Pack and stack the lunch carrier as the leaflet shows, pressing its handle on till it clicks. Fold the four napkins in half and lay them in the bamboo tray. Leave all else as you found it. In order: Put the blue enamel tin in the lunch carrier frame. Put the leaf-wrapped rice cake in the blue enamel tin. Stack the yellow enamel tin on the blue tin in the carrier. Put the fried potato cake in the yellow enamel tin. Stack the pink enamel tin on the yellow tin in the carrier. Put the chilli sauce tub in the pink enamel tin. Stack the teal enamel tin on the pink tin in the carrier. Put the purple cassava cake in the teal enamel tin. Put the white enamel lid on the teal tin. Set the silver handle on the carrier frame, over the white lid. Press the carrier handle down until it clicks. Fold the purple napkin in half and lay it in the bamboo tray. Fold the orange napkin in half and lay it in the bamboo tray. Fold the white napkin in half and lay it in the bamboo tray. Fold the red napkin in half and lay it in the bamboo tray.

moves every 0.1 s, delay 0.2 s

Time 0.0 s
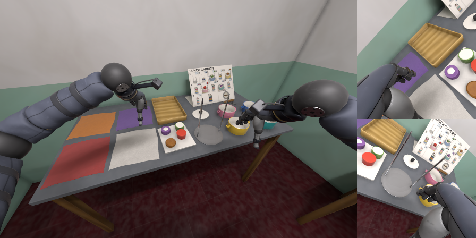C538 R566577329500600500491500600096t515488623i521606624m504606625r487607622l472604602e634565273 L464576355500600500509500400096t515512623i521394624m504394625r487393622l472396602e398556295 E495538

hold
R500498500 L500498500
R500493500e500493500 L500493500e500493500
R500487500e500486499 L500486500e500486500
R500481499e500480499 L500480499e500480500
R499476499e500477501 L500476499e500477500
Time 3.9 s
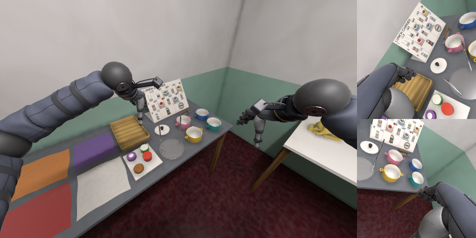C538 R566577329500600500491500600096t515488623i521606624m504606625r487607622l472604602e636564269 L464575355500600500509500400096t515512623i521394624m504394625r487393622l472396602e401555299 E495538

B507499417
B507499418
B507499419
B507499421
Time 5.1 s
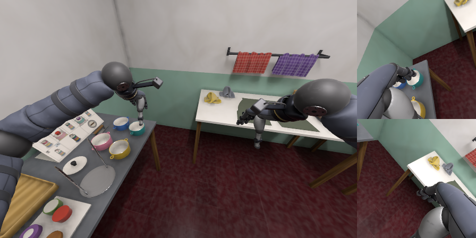C538 R566577329500600500491500600096t515488623i521606624m504606625r487607622l472604602e634564273 L464575355500600500509500400096t515512623i521394624m504394625r487393622l472396602e398555296 E495538

B502500473
B502500481
R498499500 L498500499 B501500489
B502500497
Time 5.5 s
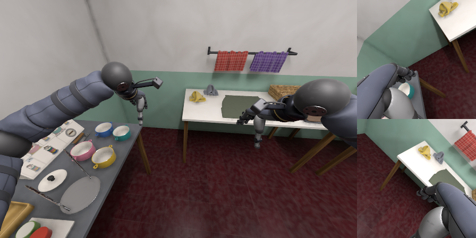C538 R566577329500600500491500600096t515488623i521606624m504606625r487607622l472604602e634564272 L464575355500600500509500400096t515512623i521394624m504394625r487393622l472396602e398555295 E495538

B509500500
B521500501
B533500500
B544500500
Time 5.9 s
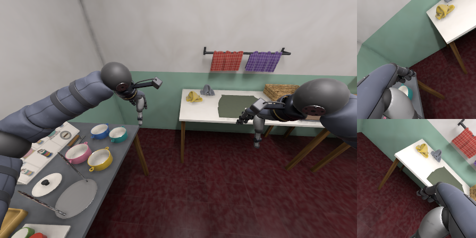C538 R566577330500600500491500600096t515488623i521606624m504606625r487607622l472604602e634564274 L464575355500600500509500400096t515512623i521394624m504394625r487393622l472396602e398555296 E495538

B552500500
B559500500
B563500500
B565500500
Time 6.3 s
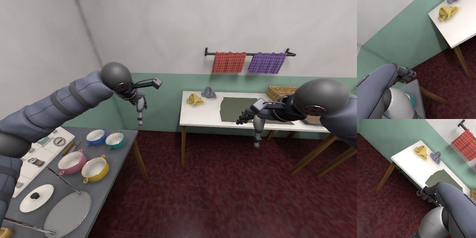C538 R566577329500600500491500600096t515488623i521606624m504606625r487607622l472604602e634564273 L464575355500600500509500400096t515512623i521394624m504394625r487393622l472396602e398555296 E495538

B565500500
L500500500 B562500499
B557500499
B551500499
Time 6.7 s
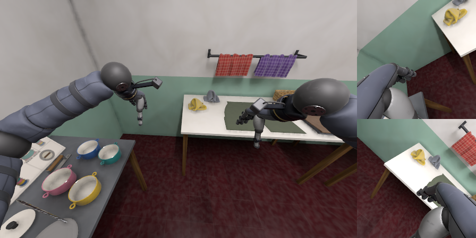C538 R566577329500600500491500600096t515488623i521606624m504606625r487607622l472604602e633564276 L464575355500600500509500400096t515512623i521394624m504394625r487393622l472396602e398555298 E495538

B542500500
B531500500
R500499497 B520500500
hold
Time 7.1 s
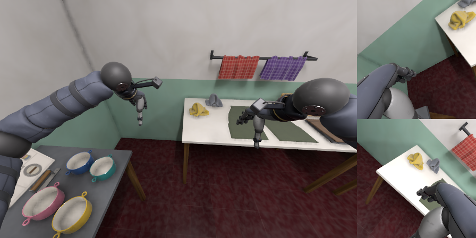C538 R566577329500600500491500600096t515488623i521606624m504606625r487607622l472604602e634564272 L464576355500600500509500400096t515512623i521394624m504394625r487393622l472396602e398555295 E495538

B501500504
B500500510
B501500518
B502500526
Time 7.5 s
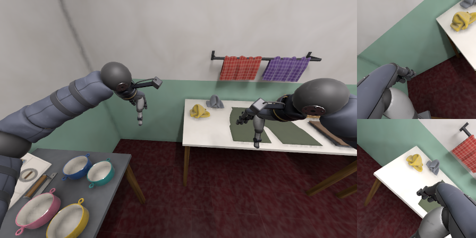C538 R566577329500600500491500600096t515488623i521606624m504606625r487607622l472604602e634564273 L464575355500600500509500400096t515512623i521394624m504394625r487393622l472396602e398555295 E495538

R498501503 L498501502 B502500534
L498500500 B503500540
B503500546
B504500552
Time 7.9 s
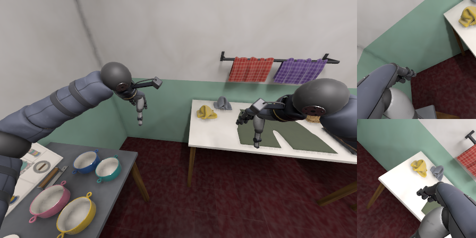C538 R566577329500600500491500600096t515488623i521606624m504606625r487607622l472604602e633564273 L464575355500600500509500400096t515512623i521394624m504394625r487393622l472396602e398555295 E495538

L499500500 B504500558
R499500501 B505500563
B505500568
B505500572
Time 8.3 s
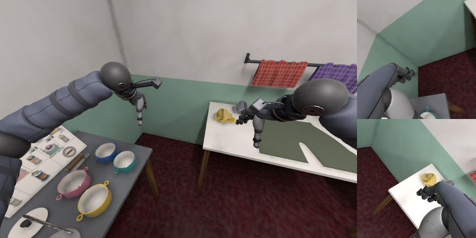C538 R566577330500600500491500600096t515488623i521606624m504606625r487607622l472604602e633564274 L463575355500600500509500400096t515512623i521394624m504394625r487393622l472396602e398555295 E495538

B506500576
B506500579
R499500500 L499500500 B506500581
B506500583
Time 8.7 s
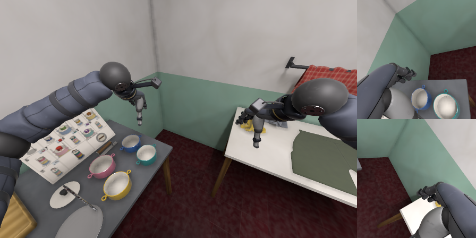C538 R566577330500600500491500600096t515488623i521606624m504606625r487607622l472604602e633564274 L463575355500600500509500400096t515512623i521394624m504394625r487393622l472396602e398555295 E495538

B506500584
B506500584
B507500584
B507500583
